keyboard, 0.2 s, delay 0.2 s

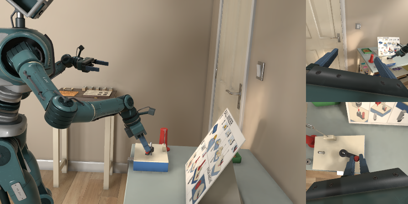R -1 469 1315, 46 88 13, 24 2 -97, 15. L -268 217 1869, 96 7 -28, -28 17 -94, 110. Base. Camera 1363, 1 21 98, 100 -5 0

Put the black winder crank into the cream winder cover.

R> f5 x14
